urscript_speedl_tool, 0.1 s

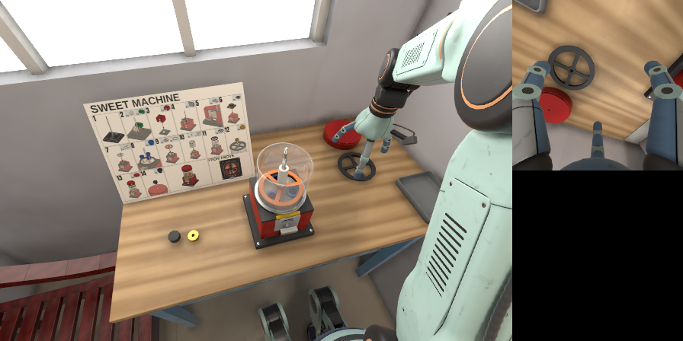R 300 488 447, 0 100 -1, -98 0 -20, 142, tips 0 -81 147, 70 40 147, -70 40 147. Base. Camera 619, 0 79 62, 100 0 0

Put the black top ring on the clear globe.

speedl(in_tool([-0.080, -0.121, 0.166, -0.07, 0.02, -0.11]), a=5)
rq_move(0)
set_thumb([0.000, 0.000, 0.000])
set_index([0.000, 0.000, 0.000])
set_middle([0.000, 0.000, 0.000])
set_base([0.000, 0.000, 0.00])
